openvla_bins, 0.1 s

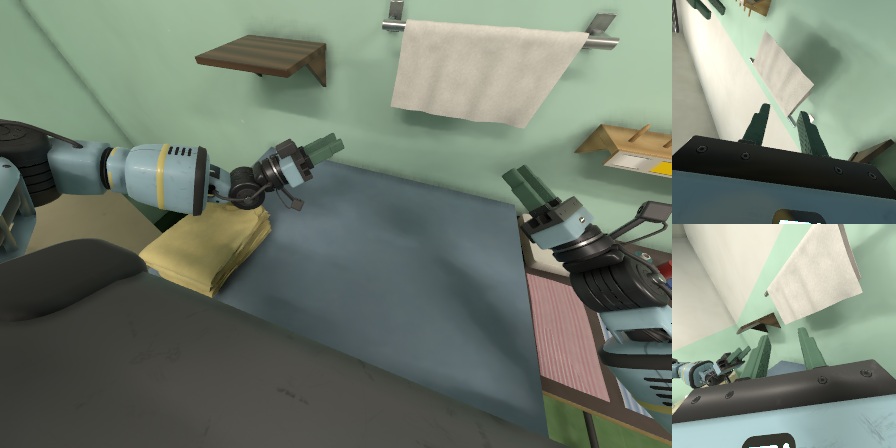R 318 -85 391, -45 -85 29, 82 -25 52, 39. L -4 -172 474, 89 -47 1, -30 -55 78, 39. Base. Head 20 52. Camera 523, 0 -62 -78

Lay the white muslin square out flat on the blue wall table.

128 128 128 128 128 128 90 128 128 128 128 128 128 91 128 120 128 128 128
